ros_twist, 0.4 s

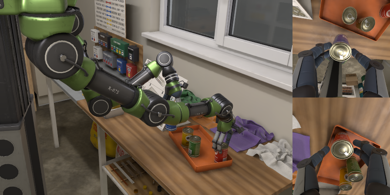R 717 79 888, 0 0 -100, -79 -61 0, 58, tips 0 -38 146, 12 37 147, -12 37 146. L 514 212 1002, 0 0 -100, 40 -92 0, 46, tips 0 31 145, 12 -31 147, -12 -32 147. Base. Camera 192 -1001 1638, 15 90 -41, 99 -16 1

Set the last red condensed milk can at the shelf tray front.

right_twist: {linear: {x: 0.000, y: 0.000, z: 0.000}, angular: {x: 0.00, y: 0.00, z: 0.00}}
right_gripper: {position: 0.040}
right_thumb: {thumb_x: 0.000, thumb_y: 0.032, thumb_z: -0.005}
right_index: {index_x: 0.000, index_y: -0.027, index_z: -0.005}
right_middle: {middle_x: 0.000, middle_y: -0.028, middle_z: -0.002}
left_twist: {linear: {x: 0.000, y: 0.000, z: 0.000}, angular: {x: 0.00, y: 0.00, z: 0.00}}
left_gripper: {position: 0.031}
left_thumb: {thumb_x: 0.000, thumb_y: 0.000, thumb_z: 0.000}
left_index: {index_x: 0.000, index_y: 0.000, index_z: 0.000}
left_middle: {middle_x: 0.000, middle_y: 0.000, middle_z: 0.000}
cmd_vel: {linear: {x: 0.000, y: 0.000}, angular: {z: 0.000}}
